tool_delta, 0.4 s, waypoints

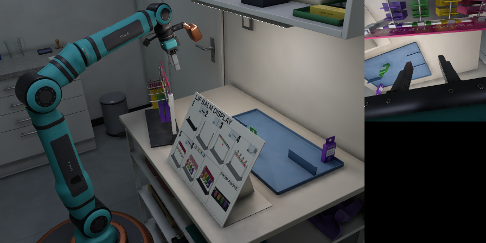R -71 502 1394, 20 98 4, -32 2 95, 53. Base. Camera 809, -4 49 87, 100 8 0

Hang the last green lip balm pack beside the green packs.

R427358540499510492500 B500500500
